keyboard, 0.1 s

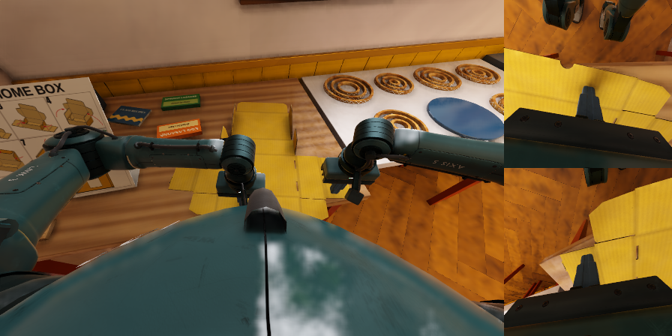R 232 451 249, 5 100 6, -100 5 8, 0. L -25 476 221, 0 100 0, -100 0 6, 0. Base. Head 3 55. Camera 491, 0 81 58, 100 0 0

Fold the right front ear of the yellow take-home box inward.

R> d2 f8 s11 k1
